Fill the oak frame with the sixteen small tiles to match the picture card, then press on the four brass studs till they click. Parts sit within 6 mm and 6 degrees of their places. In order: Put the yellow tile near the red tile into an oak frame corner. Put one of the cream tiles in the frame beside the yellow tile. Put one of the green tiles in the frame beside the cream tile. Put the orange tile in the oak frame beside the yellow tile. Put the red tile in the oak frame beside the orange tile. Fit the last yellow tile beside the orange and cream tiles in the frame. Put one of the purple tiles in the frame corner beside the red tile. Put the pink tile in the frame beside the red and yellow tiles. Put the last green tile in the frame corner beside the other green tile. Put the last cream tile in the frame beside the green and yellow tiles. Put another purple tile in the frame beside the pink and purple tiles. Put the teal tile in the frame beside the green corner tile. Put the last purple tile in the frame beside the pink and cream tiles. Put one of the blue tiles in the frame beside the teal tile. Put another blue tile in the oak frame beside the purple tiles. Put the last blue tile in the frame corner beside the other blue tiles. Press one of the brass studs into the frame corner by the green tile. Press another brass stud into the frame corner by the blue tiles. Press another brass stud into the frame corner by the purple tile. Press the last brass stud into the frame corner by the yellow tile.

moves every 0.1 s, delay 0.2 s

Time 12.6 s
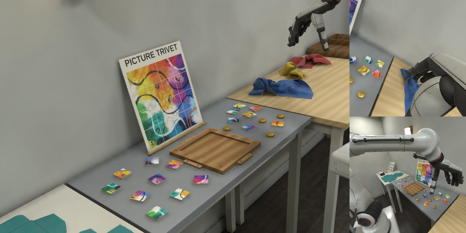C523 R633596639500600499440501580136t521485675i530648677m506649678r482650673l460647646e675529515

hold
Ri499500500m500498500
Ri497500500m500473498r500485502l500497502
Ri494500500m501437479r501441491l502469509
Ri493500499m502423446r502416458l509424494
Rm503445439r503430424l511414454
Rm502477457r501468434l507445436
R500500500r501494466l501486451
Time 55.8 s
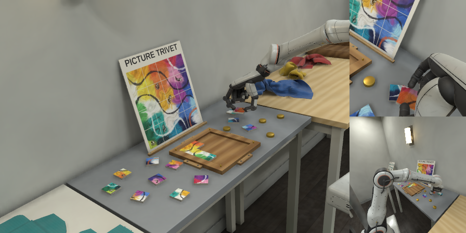C523 R559664635484596479419500559024t524534656i524596657m509563593r486560582l469559575e655566553

R487497483501516500500
R488497485501514500500
R489498486500513500500t501517494i503484493m500500498r499501499l500501499
R489498487500512500500
R490498486500512500500
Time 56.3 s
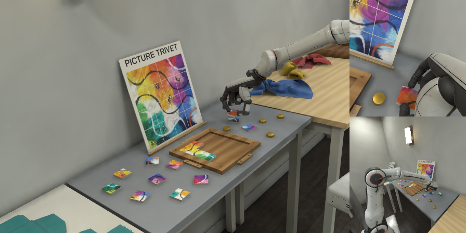C523 R551663627479597485441499581025t524534655i524596657m509564591r486561581l469559573e656563545

R489498486500513500500
R489499485500514500500
R488499485500514500500
R487499484500516500500
R485499483500518500500
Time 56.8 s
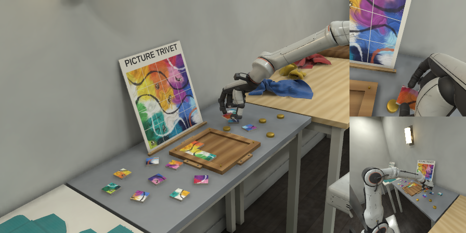C523 R544663619475597492465499594025t524534656i524596657m509564589r485561580l469560573e655563541

R485499482500518500500
R485500482500518500500
R485501482500519500500
R484501481500519499500
R485501481499518499500
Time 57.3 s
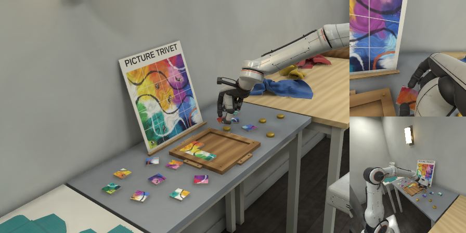C523 R536663611473596500496499600025t524534656i524596657m509564589r485561580l469560573e647565540

R485502482499518500500
R485502482499518500500
R485503482499518499500
R485503482499518499500
R485504481499518500500
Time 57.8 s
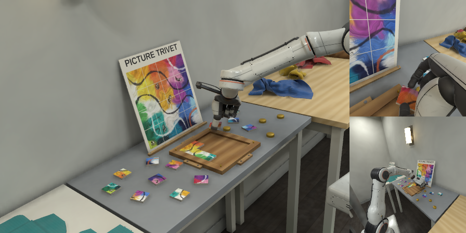C523 R527663602475596509530499595024t524534655i524596657m509564589r485561580l469560573e631571539

R485505482499518500500
R485506483499518500500
R487508484499515499500
R490508487499512499500
R494508492499508500500
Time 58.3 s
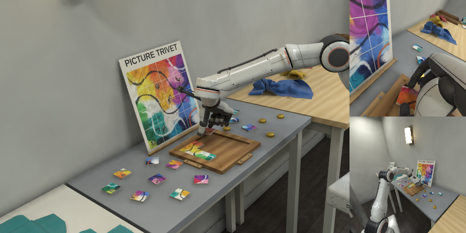C523 R519666593479596517561499579024t524534655i524596657m509564589r485561580l469560573e614583538

R497507496499505501500
hold
hold
Rt501515495i502485494r500500499
Rt501510497i502490496m500500499l500500499
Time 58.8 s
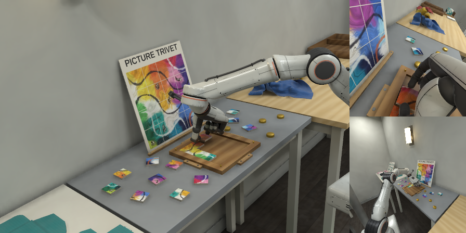C523 R516669590482597519569499572024t524534655i524596657m509564589r485561580l469560573e609588538

R501499500t500508497i501492496
R502501500
R503503500500501500500
R503504500i501492497m500500501
R501504500t500506498i501494498
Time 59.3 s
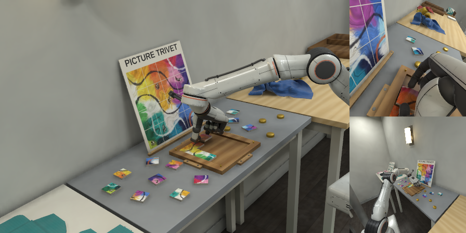C523 R516670590482597518570500572025t523534655i524596656m509564588r485561579l468560572e609588538

R498502500t500502499i500498499m500500501
R496500500t500499500i500501500m500500499
Rt500498500m500500499
Rt500497500i500502500
R501499500i500503500
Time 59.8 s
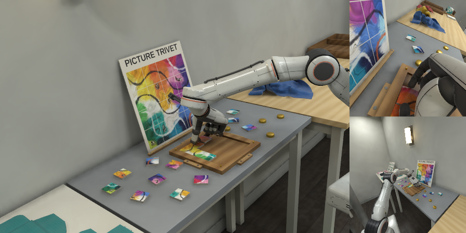C523 R515671590482597518570500572025t523534655i524597657m509564588r485561579l468560572e607589538

Rt500497501
Rt500497501
hold
Rt499496503i499501500
R501496500t499496503
R502491501t499496503i500501500
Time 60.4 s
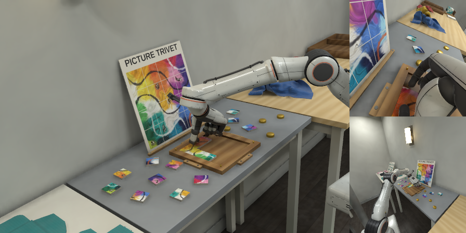C523 R515671590482597518570500572030t523530656i523600657m509564588r485561579l468560572e607589538

R504485507t499497502i500501500
R507479514t500502499i500501501m500498507r500499502l500499502
R512478524t501504498m500499508r500497509l502496505
R516481532t501504497m500501510r500498507l501498506
R518489538m500500509l502498508
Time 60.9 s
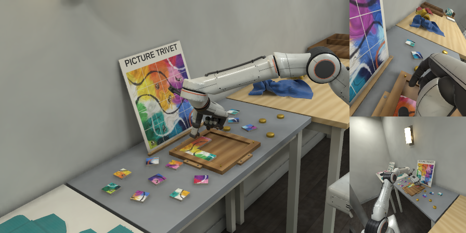C523 R518663596482597518570500572032t523529657i523602657m509562594r486559582l468558574e611586540

R518496538m500499508r500498505l501499506
R514506531m500499506l501499506
R511512522r500498504l500500503
R506513511r500500503
R503509503
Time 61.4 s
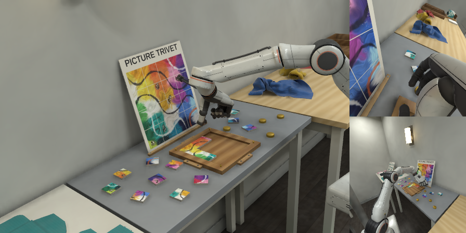C523 R526664614482597518570500572030t523531655i523602658m509562605r486556592l469556584e615583546

R502504500r500501502
hold
hold
hold
hold
B500505500
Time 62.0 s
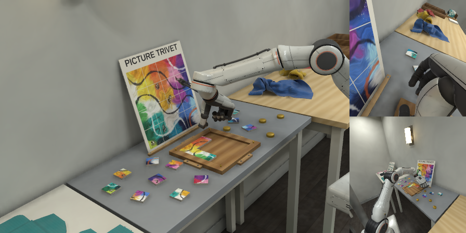C523 R526666615482597518570500572030t523531655i523602658m509562605r486557594l469556584e615583547

B500513500
B499522500
B499530500
B498538500
B498546501
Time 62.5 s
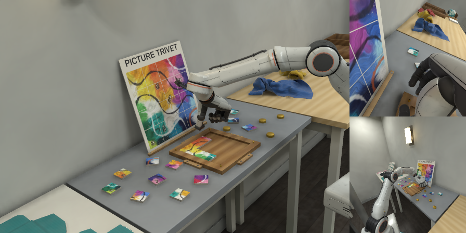C523 R519666609481597518570500572030t523531655i523602658m509562605r486557594l469556584e608583541

B498553501
B498558500
B498563500
B498567501
B498567501
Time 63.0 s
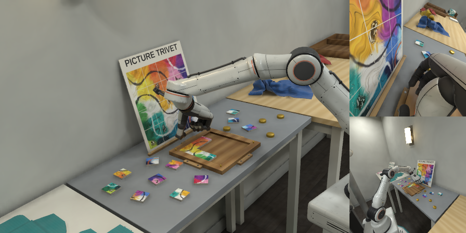C523 R496666590481597518570500572030t523531655i523602658m509562605r486557594l469556584e585583522

B498570500
B498569500
B498569501
B497566501
B497563500
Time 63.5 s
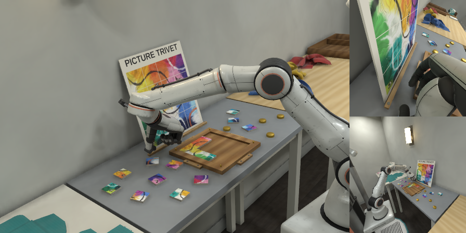C523 R467666566482597518570500572030t523531655i523602658m509562605r486557594l469556584e556584499

B498558500
R502499501500500500500 B499552501
B499543501
B499536500
R502498500 B499529500
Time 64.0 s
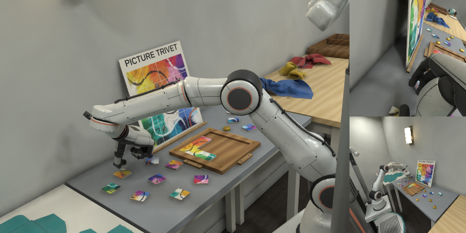C523 R444667547482597519569499572030t523531655i523602658m509562605r486557594l469556584e533584480

B499520500
B499511500
R501499500
hold
hold
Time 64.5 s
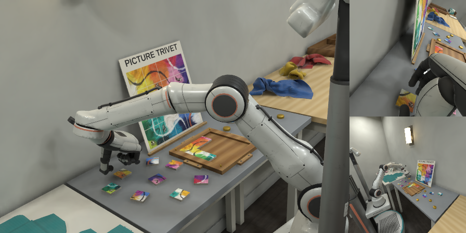C523 R437666541482597519570499572030t523531655i523602658m509562605r486557594l469556584e526584473

hold
R503509501500501500500
R506517503
R505516503
R503507501
